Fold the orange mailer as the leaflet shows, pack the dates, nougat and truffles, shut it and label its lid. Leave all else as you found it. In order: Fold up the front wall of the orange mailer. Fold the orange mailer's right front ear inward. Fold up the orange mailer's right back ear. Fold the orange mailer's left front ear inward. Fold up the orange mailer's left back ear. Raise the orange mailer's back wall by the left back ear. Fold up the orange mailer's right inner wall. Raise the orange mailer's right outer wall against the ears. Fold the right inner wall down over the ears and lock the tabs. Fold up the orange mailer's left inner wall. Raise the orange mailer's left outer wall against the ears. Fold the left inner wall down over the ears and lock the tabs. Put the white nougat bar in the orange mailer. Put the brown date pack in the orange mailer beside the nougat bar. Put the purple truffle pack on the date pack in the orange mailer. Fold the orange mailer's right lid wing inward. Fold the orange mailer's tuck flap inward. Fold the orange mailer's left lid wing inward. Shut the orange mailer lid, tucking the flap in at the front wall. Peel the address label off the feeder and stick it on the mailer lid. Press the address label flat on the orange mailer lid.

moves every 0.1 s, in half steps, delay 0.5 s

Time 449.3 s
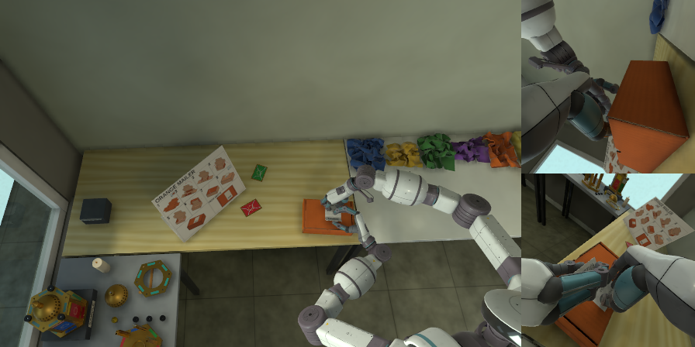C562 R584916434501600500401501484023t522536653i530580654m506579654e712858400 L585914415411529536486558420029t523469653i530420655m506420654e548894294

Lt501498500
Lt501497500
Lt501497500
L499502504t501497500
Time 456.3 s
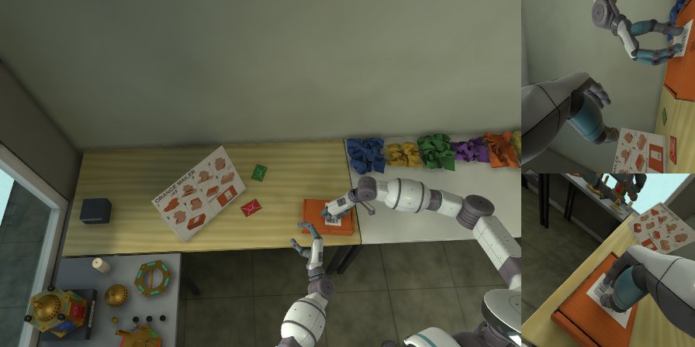C562 R583917420500600500401500484024t522535653i530580654m506580654e717860399 L536884385435529570454558433060t521482653i530402655m506402654e508840235

Rm500501501
L497498500
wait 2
L500502500
Rm500500499
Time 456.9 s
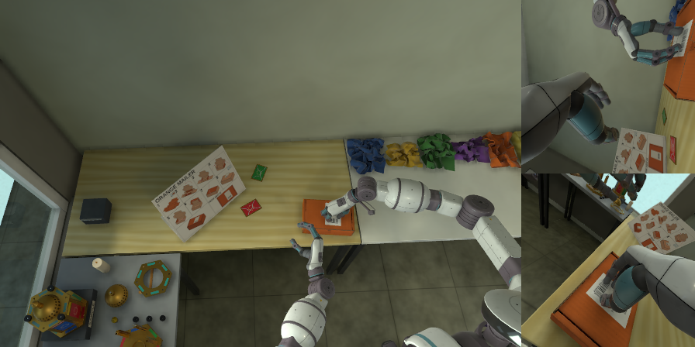C562 R583917420500600500401500484024t522536653i530580654m505580654e717860399 L536885385435529570454558433060t521482653i530402655m506402655e508840235

R500508503t499500499
R499508514
R497508528
R497506538m500500501
R500506540t497499500
R503506542
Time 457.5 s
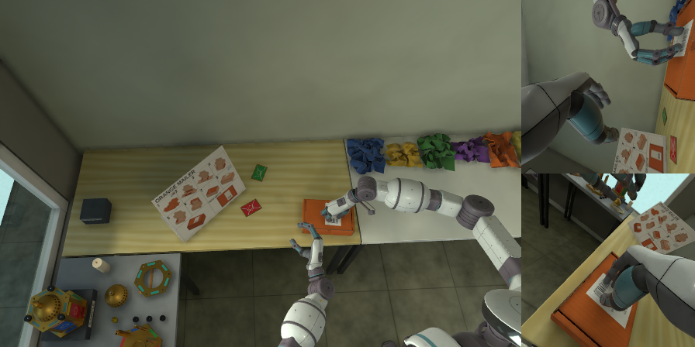C562 R583917420500600500401500484024t522536654i530580654m505580654e716860399 L536884385435529570454558433060t521482653i530402655m506402655e508840234

R505506541t497498501
R505506541m500502501
R501506536
R500508523t497497500
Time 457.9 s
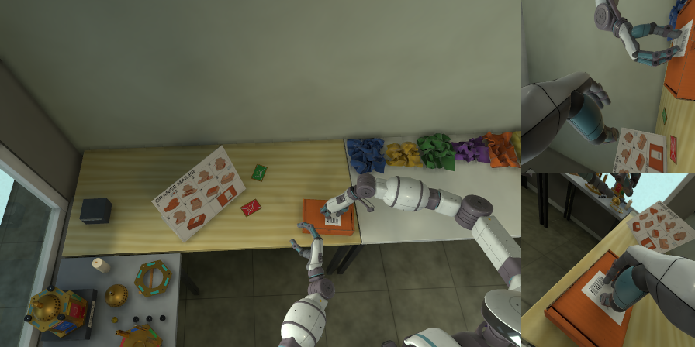C562 R582917425500600499401500484022t523537653i530580654m506580654e714860399 L536884385435529570454558433060t521482653i530402655m506402655e508840234

Rt497497500
R502508504
hold
R503500502500502500500t498495500i500503500m500504500
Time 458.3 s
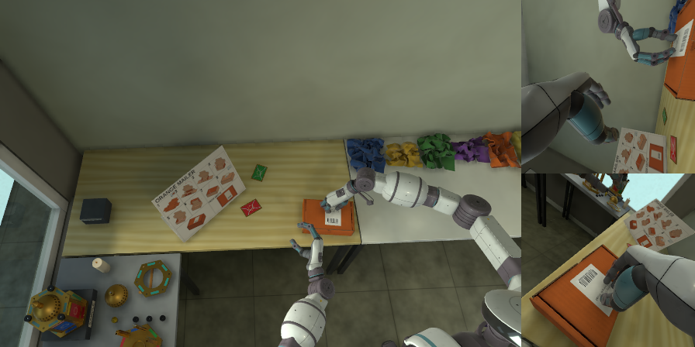C562 R583916433500600499401500484022t522537653i530580654m506580654e712859399 L536884385435529570454558433060t521482653i530402655m506402655e508840234

R510472500500508500500t498490500i500506500m501508500e522480511
R521442496500514500500t500487500i500509500m501513500
R540432483501522498500t502490500i500511500m500510500
R558450469500530500500t502492500i500511500m499509500
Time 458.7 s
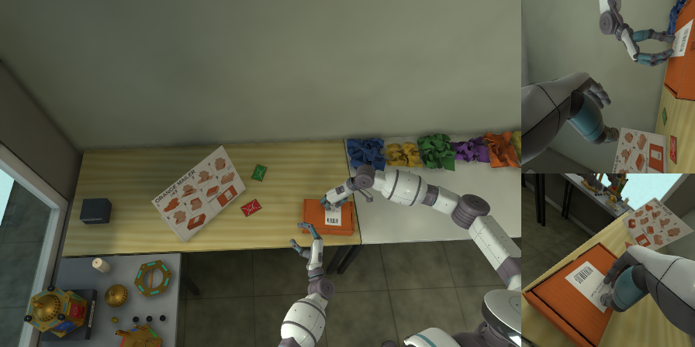C562 R583916434500600499401500484023t521536653i530580654m506580654e711859399 L536884385435529570454558433060t521482653i530402655m506402655e508840234

R566462465500534500500t501492500i500511500m499508500
R568466466500536500500t501491500i500511500m500509500
R567466467498536499500i500507500
R566468465498534499500
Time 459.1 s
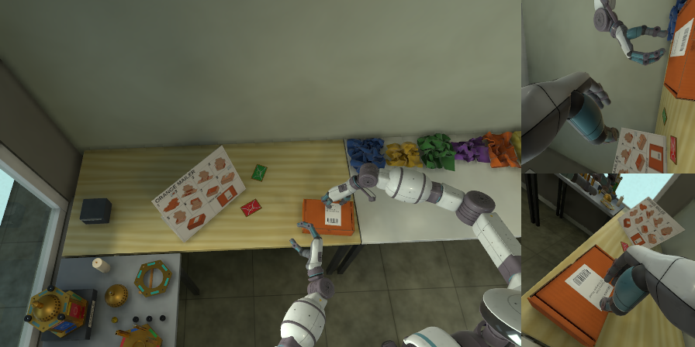C562 R587907433500600500400500494046t520524653i530589654m506592655e719854402 L536884385435529570454558433060t521482653i530402655m506402655e508840234

R566464465498534499500t500498500
R566464465498534499500
R565464466498536499500
R565466466500536497500
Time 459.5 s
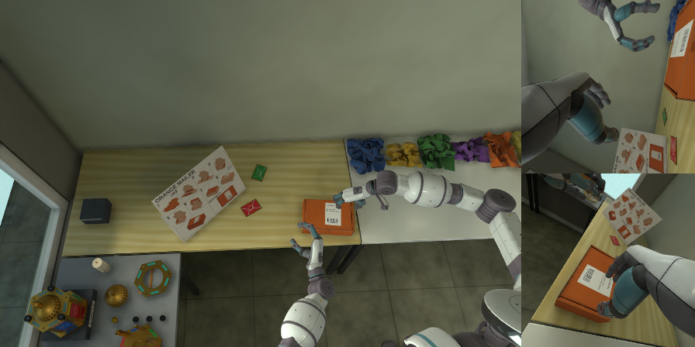C562 R601899426500600501402500520067t521515653i530602654m506602655e738852402 L536884385435529570453558433060t521482653i530402655m506402654e508840234

R565466466500534497500
R560468470500530497500e546482489
R537482480498518499500e526486495
R513494492
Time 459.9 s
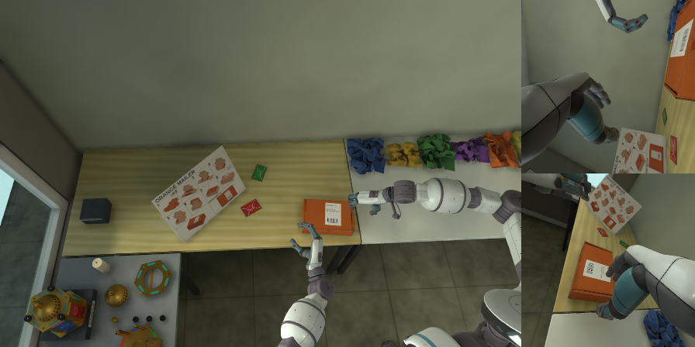C562 R615892418499600500410499544070t521513653i530603654m506603654e753850399 L536884385435529570453558433060t521482653i530402655m506402655e508840234

hold
hold
hold
hold
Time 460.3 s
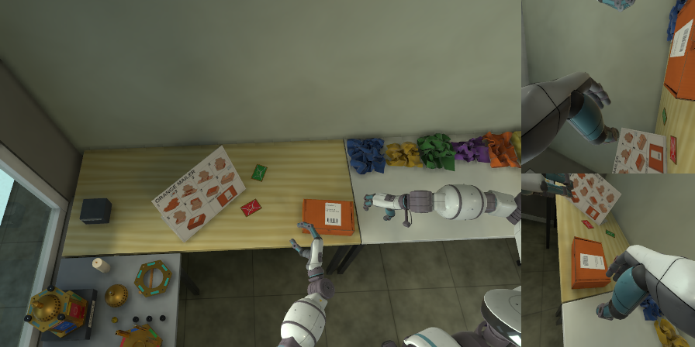C562 R626885412499600501421499561070t521513653i530603654m506603654e762847397 L536884385435529570453558433060t521482653i530402655m506402655e508840234

hold
R500500500500502500500
hold
hold
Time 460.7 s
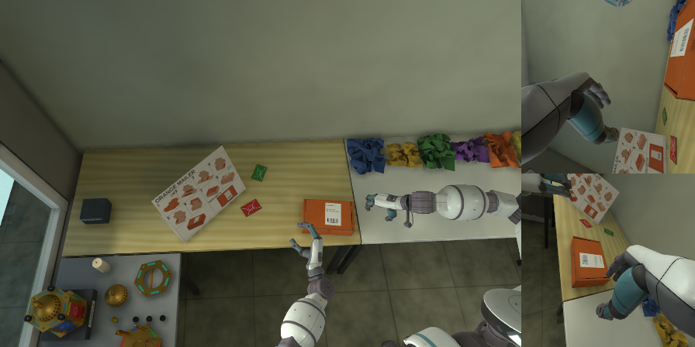C562 R626885412500600500421500561070t521513653i530603654m506603654e762847397 L536885385435529570454558433060t521482653i530402655m506402655e508840234

hold
hold
hold
hold
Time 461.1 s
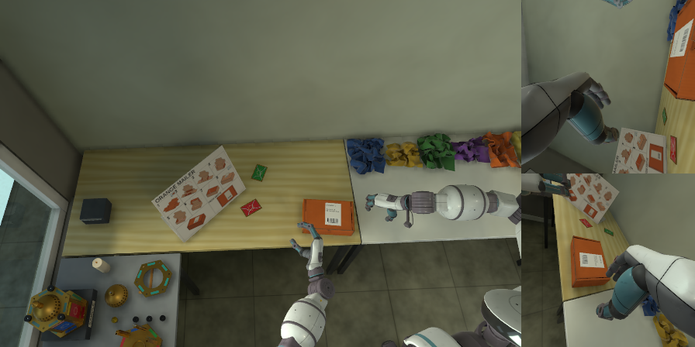C562 R626885412500600500421500562070t521513653i530603654m506603654e762847397 L536884385435529570454558433060t521482653i530402655m506402655e508840234

hold
hold
hold
hold
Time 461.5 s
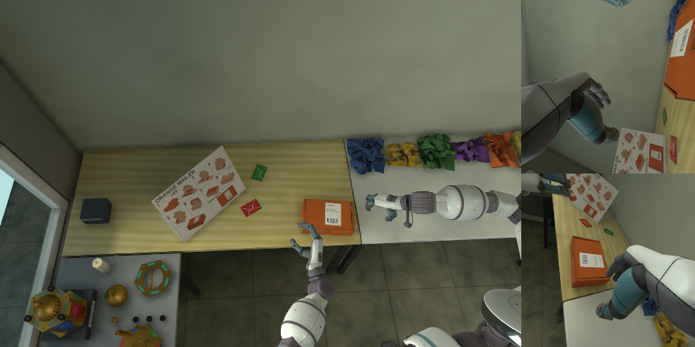C562 R626885412500600500421500562070t521513653i530603654m506603654e762847397 L536884385435529570454558433060t521482653i530402655m506402655e508840234

hold
hold
hold
hold
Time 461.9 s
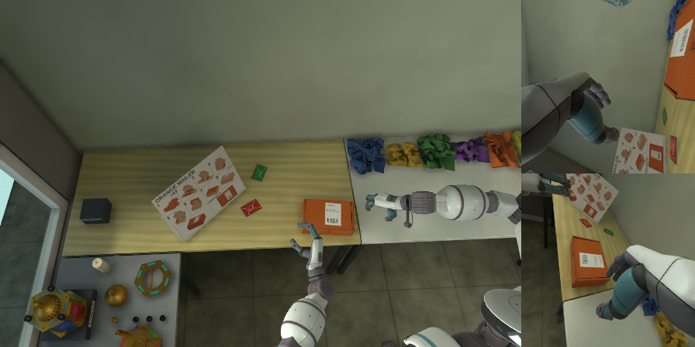C562 R626885412500600500421500562070t521513653i530603654m506603654e762847397 L536884385435529570454558433060t521482653i530402655m506402655e508840234

done
